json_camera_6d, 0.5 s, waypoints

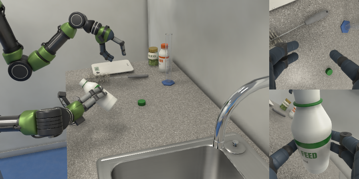R -131 24 985, 66 -46 59, 40 -45 -80, 49, tips 0 -34 145, 12 32 146, -12 32 146. L -84 -163 1281, 48 74 47, 85 -25 -47, 55, tips 0 37 145, 12 -35 146, -12 -35 146. Camera 604, -5 -88 -47
{"right": {"position": [-0.131, 0.024, 0.985], "rotation": [-0.632, -0.767, 0.115, 0.399, -0.449, -0.800], "gripper": 0.049, "thumb": [0.000, -0.034, 0.145], "index": [0.012, 0.032, 0.146], "middle": [-0.012, 0.032, 0.146]}, "left": {"position": [-0.084, -0.163, 1.281], "rotation": [0.225, -0.626, 0.746, 0.847, -0.253, -0.468], "gripper": 0.055, "thumb": [0.000, 0.037, 0.145], "index": [0.012, -0.035, 0.146], "middle": [-0.012, -0.035, 0.146]}}

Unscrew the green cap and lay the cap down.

{"right": {"position": [-0.132, 0.025, 0.985], "rotation": [-0.632, -0.766, 0.115, 0.398, -0.449, -0.800], "gripper": 0.034, "thumb": [0.000, -0.004, 0.137], "index": [0.012, 0.009, 0.139], "middle": [-0.012, 0.008, 0.139]}, "left": {"position": [-0.085, -0.163, 1.281], "rotation": [0.225, -0.627, 0.746, 0.847, -0.253, -0.468], "gripper": 0.055, "thumb": [0.000, 0.037, 0.145], "index": [0.012, -0.035, 0.147], "middle": [-0.012, -0.036, 0.146]}}
